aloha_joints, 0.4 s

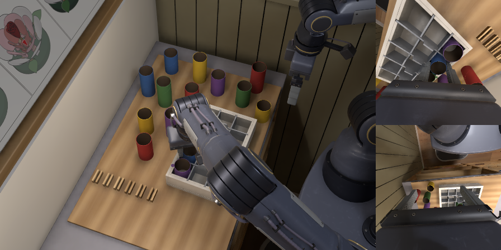R joints -18 -16 4 118 -18 85 25, 260 -212 261, 0 0 -100, 1 100 0, 110. L joints -19 48 16 89 -32 52 -7, 482 -46 81, 8 -14 -99, 85 52 0, 39. Torso joints 501. Base. Camera 235 605 1183, 21 -54 -82, -94 -34 -1
[-0.337, 0.832, 0.285, 1.547, -0.561, 0.905, -0.121, 0.36, -0.309, -0.273, 0.071, 2.054, -0.306, 1.490, 0.428, 1.00, 0.501, 0.000, 0.000, 0.000]

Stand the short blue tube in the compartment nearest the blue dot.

[-0.334, 0.839, 0.281, 1.554, -0.564, 0.889, -0.120, 0.45, -0.309, -0.274, 0.071, 2.054, -0.306, 1.490, 0.428, 1.00, 0.501, 0.000, 0.000, 0.000]
